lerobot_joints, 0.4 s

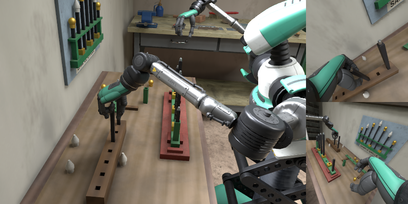R joints 102 100 -54 99 135 -82 -16, 426 -395 278, 2 42 -91, 84 49 24, 43, tips 15 18 124, 24 75 126, 6 76 125, -10 41 66, -21 39 60. L joints 120 51 -89 90 77 -72 43, 661 221 163, 0 -6 -100, -100 -1 0, 11, tips 15 -28 124, 15 -65 126, 6 -44 74, -10 -41 66, -22 -39 60. Torso joints 130. Base. Camera 497 935 615, 5 -88 -48, -100 -8 5
{"right_j1.pos": 101.8, "right_j2.pos": 100.0, "right_j3.pos": -53.5, "right_j4.pos": 98.6, "right_j5.pos": 135.4, "right_j6.pos": -81.5, "right_j7.pos": -16.3, "right_grip.pos": 44, "right_thumb_x.pos": 14.9, "right_thumb_y.pos": 17.9, "right_thumb_z.pos": 124.0, "right_index_x.pos": 24.0, "right_index_y.pos": 75.5, "right_index_z.pos": 125.7, "right_middle_x.pos": 6.2, "right_middle_y.pos": 75.5, "right_middle_z.pos": 125.1, "right_ring_x.pos": -9.7, "right_ring_y.pos": 40.5, "right_ring_z.pos": 65.9, "right_little_x.pos": -21.2, "right_little_y.pos": 39.0, "right_little_z.pos": 59.5, "left_j1.pos": 120.4, "left_j2.pos": 50.7, "left_j3.pos": -88.5, "left_j4.pos": 89.5, "left_j5.pos": 76.9, "left_j6.pos": -72.2, "left_j7.pos": 42.7, "left_grip.pos": 12, "left_thumb_x.pos": 15.3, "left_thumb_y.pos": -28.1, "left_thumb_z.pos": 124.1, "left_index_x.pos": 15.3, "left_index_y.pos": -65.2, "left_index_z.pos": 125.7, "left_middle_x.pos": 6.2, "left_middle_y.pos": -43.6, "left_middle_z.pos": 74.0, "left_ring_x.pos": -10.0, "left_ring_y.pos": -40.5, "left_ring_z.pos": 65.9, "left_little_x.pos": -21.6, "left_little_y.pos": -39.4, "left_little_z.pos": 59.6, "t1.pos": 129.7, "forward.pos": 0.0, "left.pos": 0.0, "turn_left.pos": 0.0}

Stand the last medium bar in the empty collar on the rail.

{"right_j1.pos": 101.8, "right_j2.pos": 100.0, "right_j3.pos": -53.5, "right_j4.pos": 98.6, "right_j5.pos": 135.4, "right_j6.pos": -81.6, "right_j7.pos": -16.3, "right_grip.pos": 45, "right_thumb_x.pos": 15.0, "right_thumb_y.pos": 17.8, "right_thumb_z.pos": 124.0, "right_index_x.pos": 23.9, "right_index_y.pos": 75.5, "right_index_z.pos": 125.7, "right_middle_x.pos": 6.2, "right_middle_y.pos": 76.1, "right_middle_z.pos": 125.1, "right_ring_x.pos": -9.8, "right_ring_y.pos": 40.6, "right_ring_z.pos": 65.4, "right_little_x.pos": -21.0, "right_little_y.pos": 38.9, "right_little_z.pos": 59.6, "left_j1.pos": 121.1, "left_j2.pos": 51.2, "left_j3.pos": -91.3, "left_j4.pos": 90.3, "left_j5.pos": 77.0, "left_j6.pos": -70.1, "left_j7.pos": 43.6, "left_grip.pos": 1, "left_thumb_x.pos": 15.3, "left_thumb_y.pos": -33.1, "left_thumb_z.pos": 124.1, "left_index_x.pos": 16.5, "left_index_y.pos": -55.2, "left_index_z.pos": 125.7, "left_middle_x.pos": 6.6, "left_middle_y.pos": -43.4, "left_middle_z.pos": 74.4, "left_ring_x.pos": -10.0, "left_ring_y.pos": -40.6, "left_ring_z.pos": 65.9, "left_little_x.pos": -21.5, "left_little_y.pos": -38.8, "left_little_z.pos": 59.8, "t1.pos": 129.6, "forward.pos": 0.1, "left.pos": 0.0, "turn_left.pos": 0.0}
